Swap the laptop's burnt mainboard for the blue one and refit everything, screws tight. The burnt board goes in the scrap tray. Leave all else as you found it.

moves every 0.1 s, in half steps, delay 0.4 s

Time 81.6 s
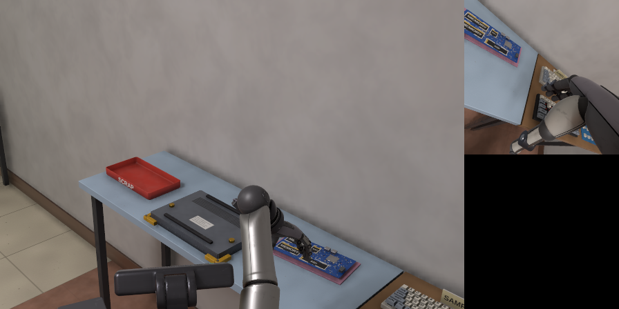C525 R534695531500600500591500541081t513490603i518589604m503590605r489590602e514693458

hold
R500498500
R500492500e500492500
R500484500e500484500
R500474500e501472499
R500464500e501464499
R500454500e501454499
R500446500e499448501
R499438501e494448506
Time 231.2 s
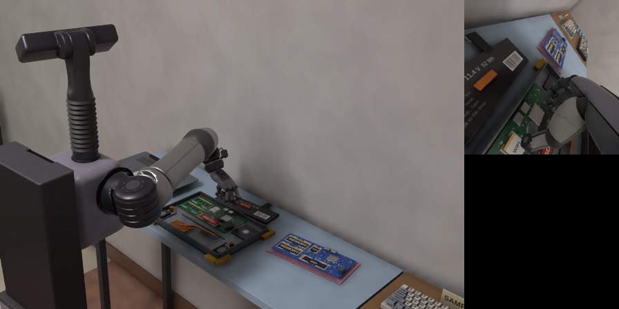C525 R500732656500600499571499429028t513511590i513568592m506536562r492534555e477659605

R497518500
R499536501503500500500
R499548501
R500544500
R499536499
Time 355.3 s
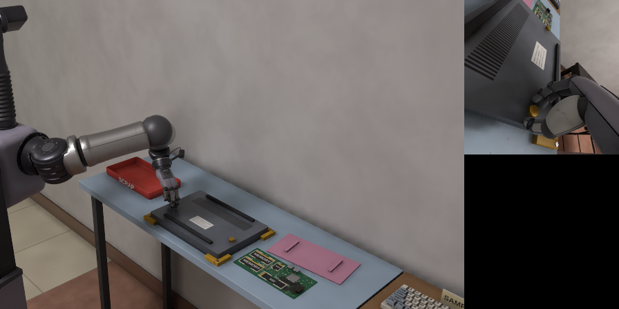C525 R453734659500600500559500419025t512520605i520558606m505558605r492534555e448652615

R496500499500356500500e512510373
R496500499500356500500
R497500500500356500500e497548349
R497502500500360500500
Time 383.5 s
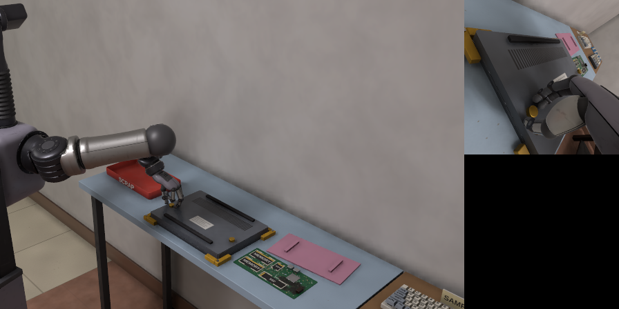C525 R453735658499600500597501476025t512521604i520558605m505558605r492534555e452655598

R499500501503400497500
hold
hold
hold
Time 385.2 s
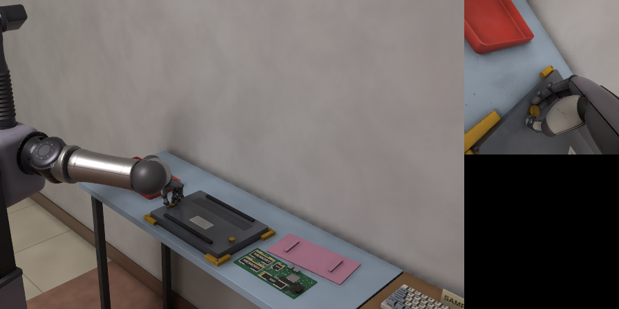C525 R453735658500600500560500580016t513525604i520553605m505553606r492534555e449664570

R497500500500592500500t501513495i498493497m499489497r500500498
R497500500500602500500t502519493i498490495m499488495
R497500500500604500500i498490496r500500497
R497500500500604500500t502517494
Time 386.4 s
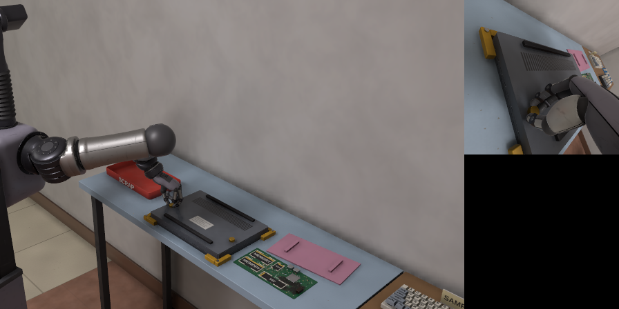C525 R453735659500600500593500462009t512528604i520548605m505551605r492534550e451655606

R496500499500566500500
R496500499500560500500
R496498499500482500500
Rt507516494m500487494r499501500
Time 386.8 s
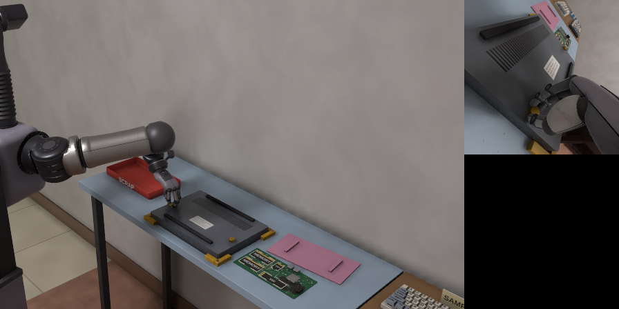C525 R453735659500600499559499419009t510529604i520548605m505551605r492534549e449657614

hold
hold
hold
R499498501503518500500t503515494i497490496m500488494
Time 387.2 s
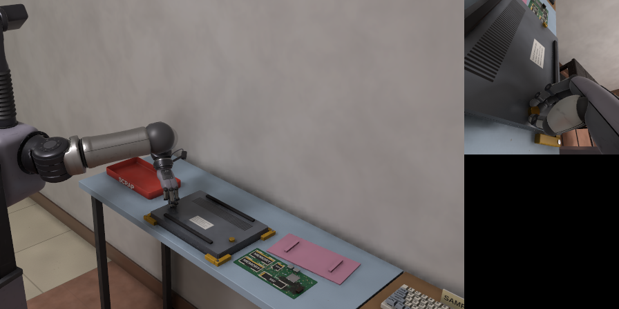C525 R453735659500600499544499410008t509529603i521548605m504551605r492535547e449657615

R497498500504538501500t503512496i497491497m500490495
R497498500504554501500t502510497i498493498m500491496
R497498500503558500500
R497498500500560500500t503512496i498492497m500490495
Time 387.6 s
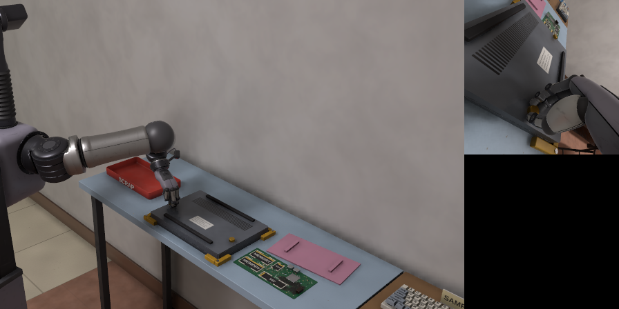C525 R453735659500600499553499415009t513529604i521549605m505551605r491536547e449657615

R496498501500558500500t504515495i498492497m500489495
R496498501500542500500t505517494i497491496m500488494
hold
Rt505516494
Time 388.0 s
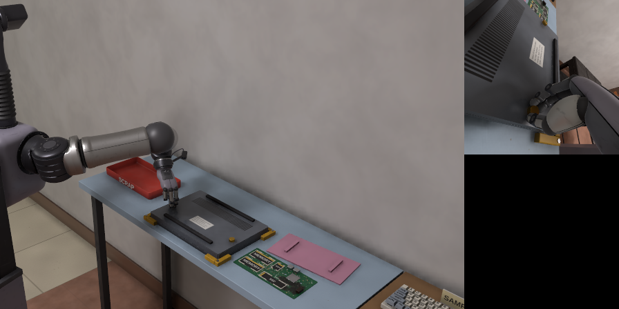C525 R453735659500600501527501404009t511528604i521549605m505551605r491536547e449658616

hold
hold
R499498501500518500500
R499498501500536500500
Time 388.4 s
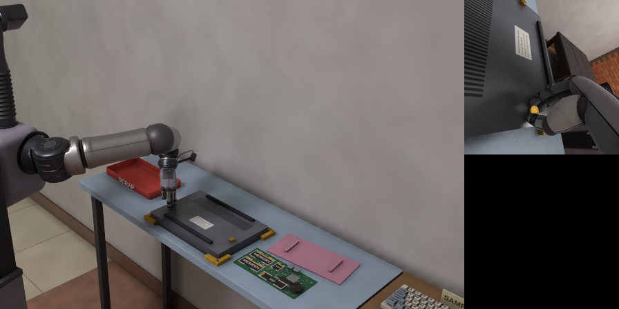C525 R453735659500600500504500400009t512528604i520549605m505551605r491536547e449659616

R499498501500552500500
R499498501501556499500
R499498501501558499500
R499498501501558499500
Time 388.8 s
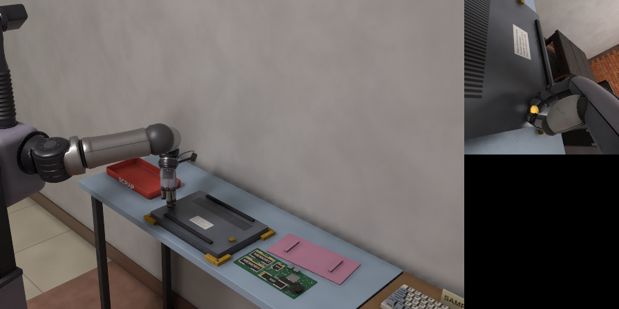C525 R453735659500600500499500400009t512528604i520549605m505551605r491536547e449660617

R497498503500558500500
R497498503501558501500
R497498503501558501500
R497498503500556500500
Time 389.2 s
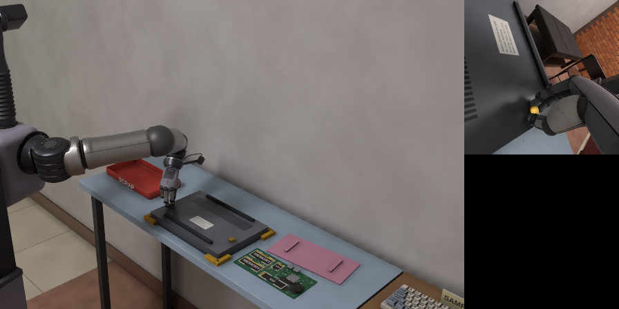C525 R453735658500600500468500405009t511528604i520549605m505551605r491536547e449661616

R497498503500546500500e506512477
R497498503501536499500t508516494m499487493
R499500501501526499500
R497500503501522499500
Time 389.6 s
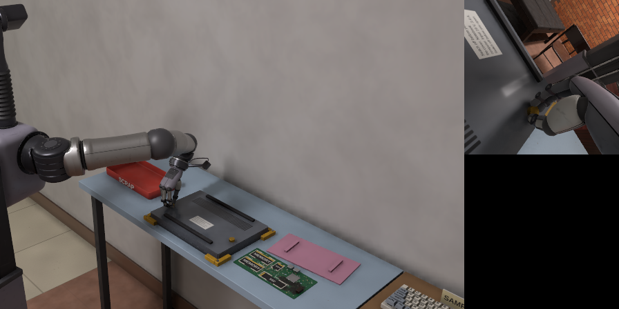C525 R454735658500600500439500421009t510528604i520549605m506551606r491536547e450663613

R497500503500520500500
R497498503500518500500t510516494i499492497m498486493
R499498504500518500500
R499498504501520499500
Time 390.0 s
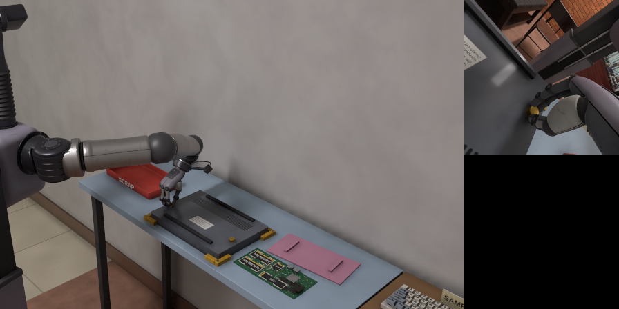C525 R453735658500600500424500435009t509528603i520549605m507551605r491536547e451664611

R499498501500500500500
Rt511516494
Rt510514495
Rt501511496i498495498m498492496
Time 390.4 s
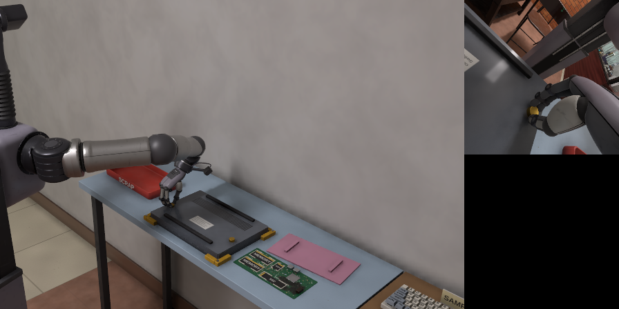C525 R453735658500600500418500443008t510529603i521548605m507551605r491536547e451664609

hold
Rt501513495i498494498
R503506500501512499500
R504510499500530497500
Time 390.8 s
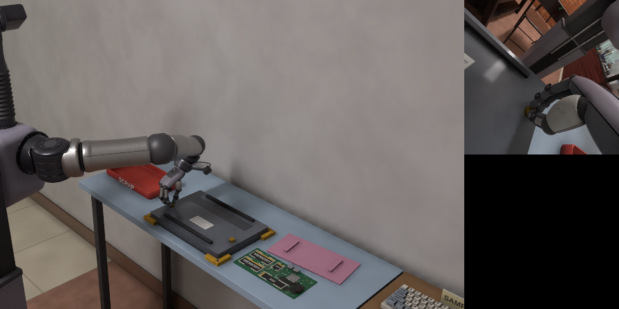C525 R453734659499600500418499442003t514531603i520546604m506548604r491536547e451664610

R504512499500548497500
R504512499500558497500
R506512500501560499500
R506512500501562499500
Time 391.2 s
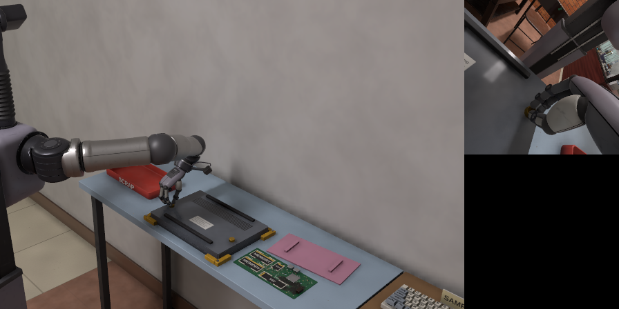C525 R453734658499600500417499445002t513532603i519546604m504547604r491536547e451664609

R504512501501550499500
hold
hold
hold
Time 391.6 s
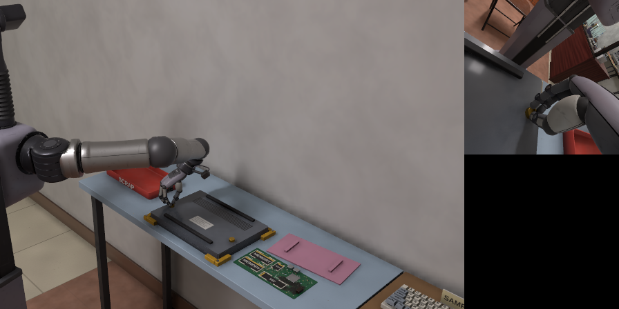C525 R453735658500600500404500473002t509532602i520545604m504549604r491536547e453664603

R503512503499502499500
hold
hold
R500500503500500500500
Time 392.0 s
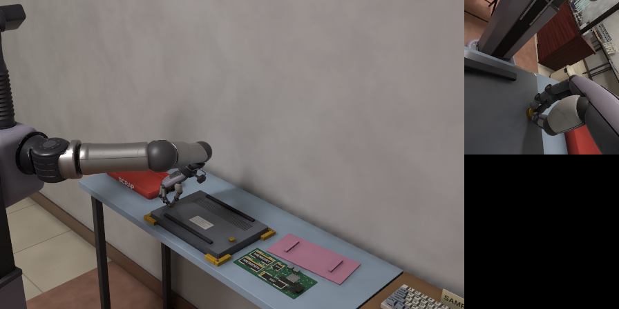C525 R453735658500600500400500490002t508533602i520545604m504549605r491536547e453664600

hold
hold
R500502503
R499498501500500500500
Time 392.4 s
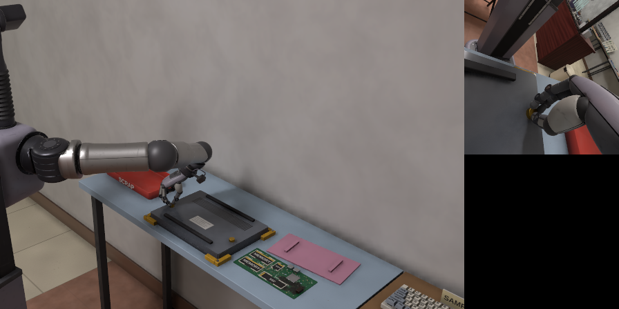C525 R453735658500600500400500491002t508533602i520545604m504549605r491536547e453664600

hold
hold
hold
R497498500500500500500
hold
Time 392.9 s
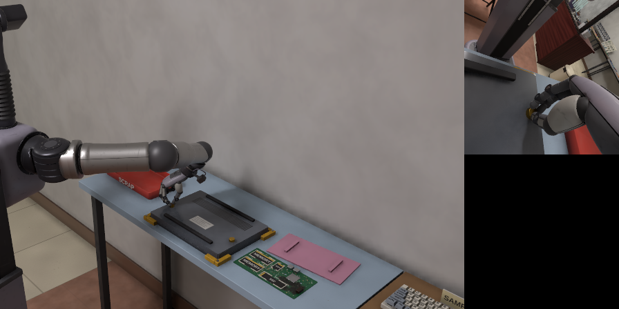C525 R453734658499600500400499491002t508533602i520545604m504549605r491536547e453664600

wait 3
Rt506510496i499497498m500493496
Rt505501500i500504500m501500499r501499503
Rt504491502i501511501m501507500r501499504
Rt504487502i501513502m501510501r501497506
R499500499t502486502i500511501m500510501r500498506
Rt501488501r500499504
Rt500496500i500502500m500502500
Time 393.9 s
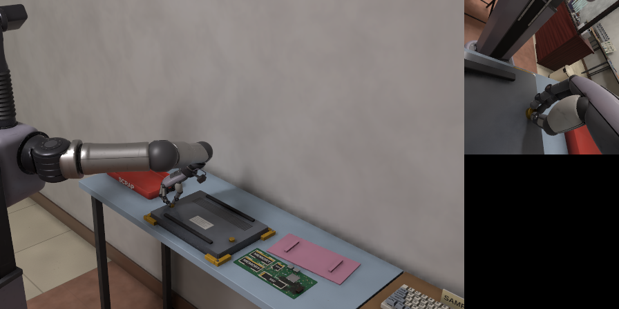C525 R453734658499600499400499491003t510532602i519547604m505549604r491535549e453664600

Rt500501500r500501501
R500500500t500502500
R501504501501500496500
R501496501501496496500
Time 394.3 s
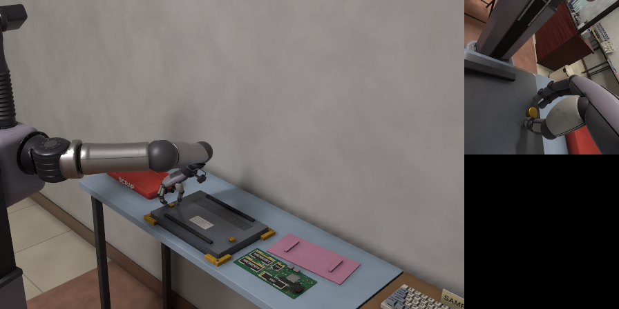C525 R453734658499600499400499491029t513518604i520559605m505559605r492533555e453664600

R497480503501490496500
R489468506501468499500
R477472511500436500500
R467482515500404500500
R460490520499382499500
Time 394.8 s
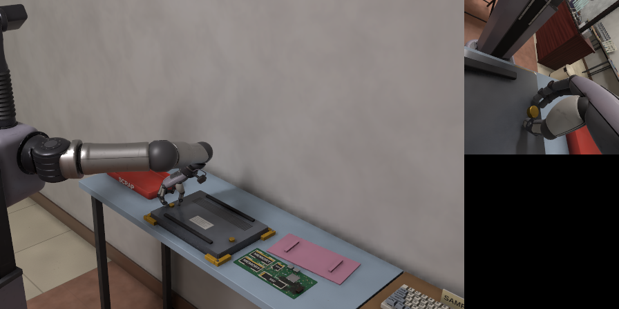C525 R454735658500600500400500490028t513519604i520559605m505560605r492534556e453664600

R456492521499372499500
R453492521499368499500
R455494519499368499500
R455494519497368500500
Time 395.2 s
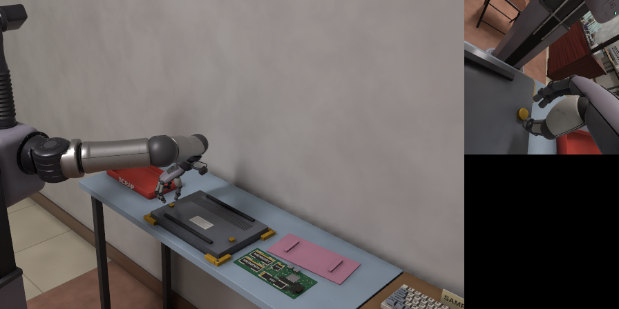C525 R450731660500600501411501454028t513519604i520559605m505560605r492534556e451662608

R455496519497368500500e474466548
R453496521499368501500
R453498521500368500500
R455500519500368500500
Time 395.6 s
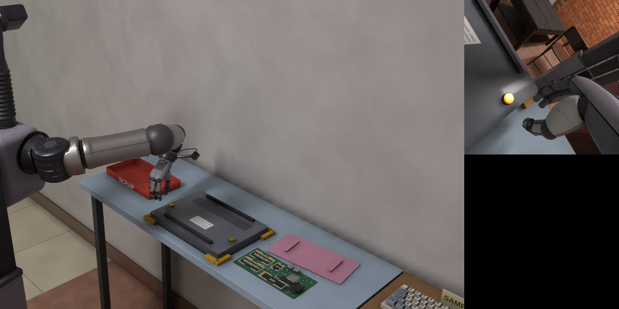C525 R443730663501600501467501406028t513519604i520559605m505560605r492534556e448658620

R455498519500368500500
R455500519499368499500
R453498521499368499500
R453498521499366499500
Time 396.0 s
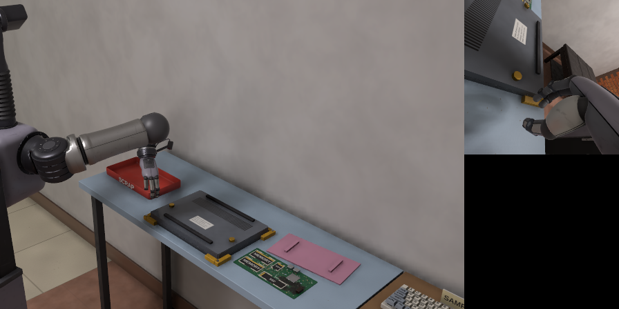C525 R436730667500600500541500409028t513519604i520559605m505560605r492534556e444653625

R453498521500366500500e506478475
R453498518499368501500e513482462
R455498519500368500500
R455498519500368500500
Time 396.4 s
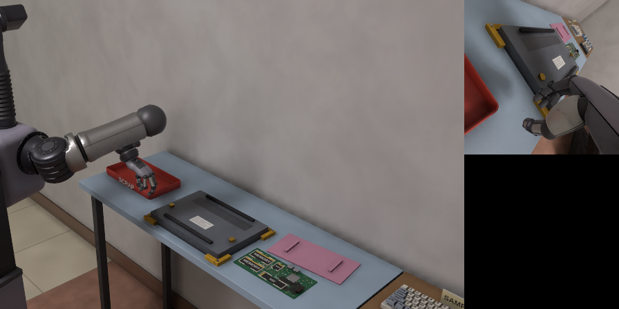C525 R429730670501600500593499463028t513519604i520559605m505560605r492534556e442648626

R453500521500368500500
R453498521499368499500e519490436
R455498519499372499500
R459498518500380500500
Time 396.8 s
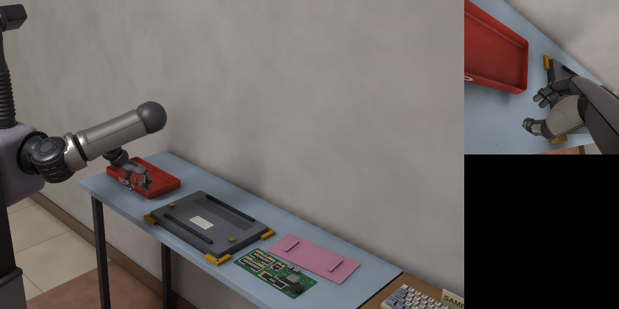C525 R421730674500600500593500537028t513519604i520559605m505560605r492534556e445644619

R465498515500396500500
R472498514501416501500
R480498511501442501500
R489498506500468500500
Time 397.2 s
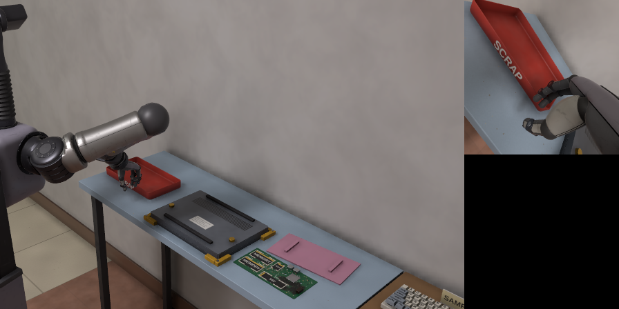C525 R414730677501600499542500591028t513519604i520559605m505560605r492534556e447642610

hold
hold
hold
hold
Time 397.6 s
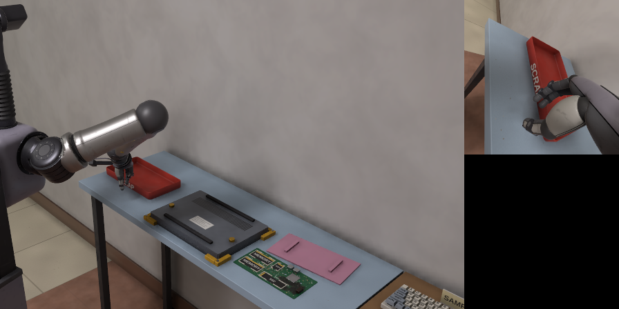C525 R410730679500600500497500600028t513519604i520559605m505560605r492534556e446639609

B500495499
B500486497
B500475495
R504500496501500501500 B499466493
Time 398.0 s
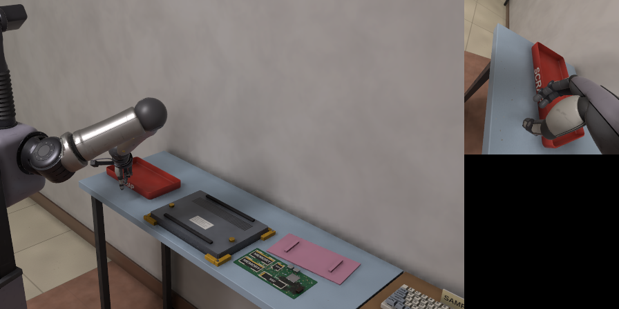C525 R410730679501600500494500600028t513519604i520559605m505560605r492534556e445638609

R503500497 B499457492
B499449490
B499442489
B498436487
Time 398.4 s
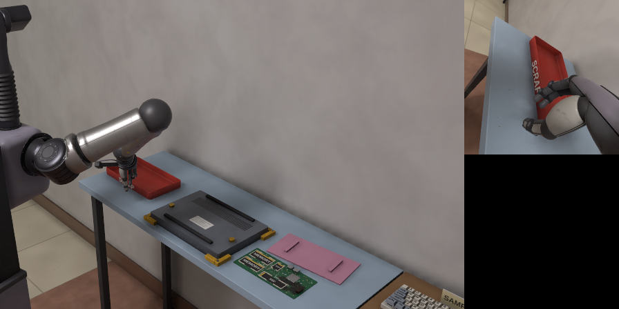C525 R418730674501600500496500600028t513519604i520559605m505560605r492534556e453638603

B498432487
B498430486
B498429486
B497429485
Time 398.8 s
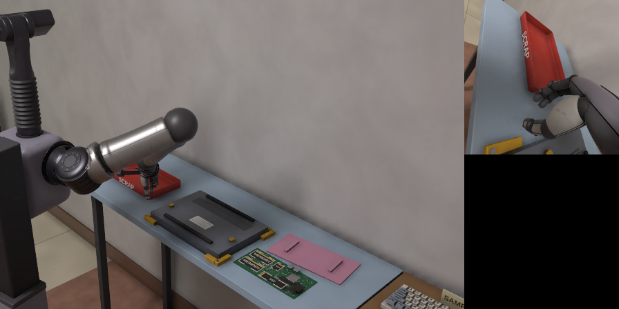C525 R440730659500600500499500600028t513519604i520559605m505560605r492534556e473639587

B498430486
B498434487
B498439488
B498445489
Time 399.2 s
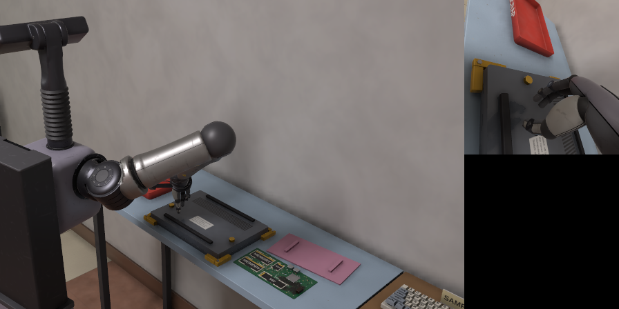C525 R468730638500600500503500600028t513519604i520559605m505560605r492534556e498639565

B499452491
B499461492
B500470494
B500480496
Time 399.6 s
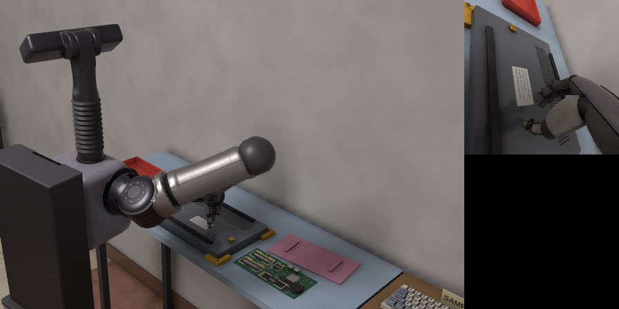C525 R491730620500600500506500600028t513519604i520559605m505560605r492534556e518639545

B500490498
hold
hold
hold
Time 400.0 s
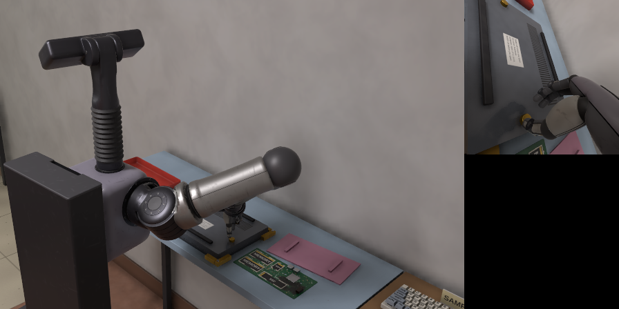C525 R503730610500600500508500600028t513519604i520559605m505560605r492534556e529638535

hold
R500510497
R496522496500502500500
R494530497
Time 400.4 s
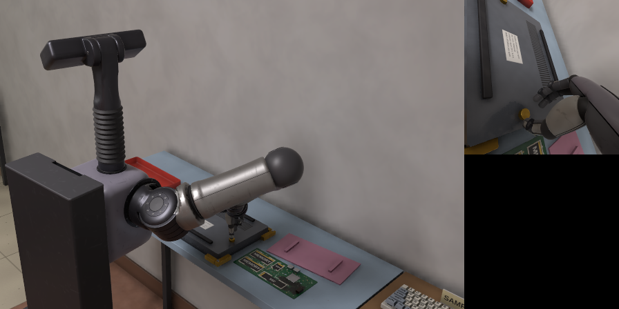C525 R503730610501600500508500600028t513519604i520559605m505560605r492534556e529639535

R496528499
R497520500
hold
R499502501
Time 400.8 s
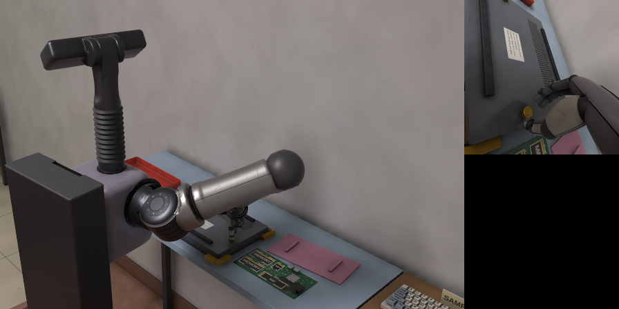C525 R503732609500600500509500600028t513519604i520559605m505560605r492534556e530641535

hold
hold
R499500501499502501500t500504500i500495500m500495500
R497500503499506501500
